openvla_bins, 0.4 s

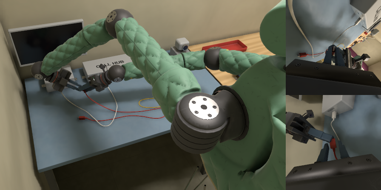R -312 -28 1387, -87 39 31, 39 17 90, 31. L -340 -40 1390, 76 38 53, 47 -88 -5, 11. Base. Camera 1042, 5 -73 -69

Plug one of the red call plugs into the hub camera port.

128 128 127 128 128 128 0 128 128 128 128 128 128 65 128 128 128
